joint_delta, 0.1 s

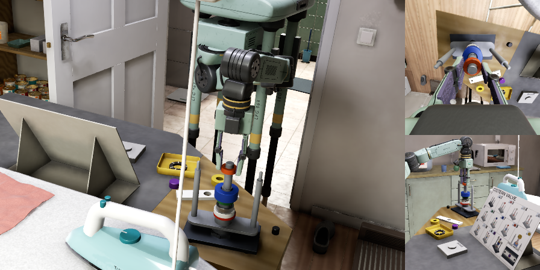R joints -64 110 82 61 -104 -106 -18, 746 326 212, 0 1 -100, 32 -95 -1, 36. Torso joints 585. Camera 1670 732 760, -80 -42 -43, -50 86 8

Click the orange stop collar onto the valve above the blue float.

R483480517539500532486490
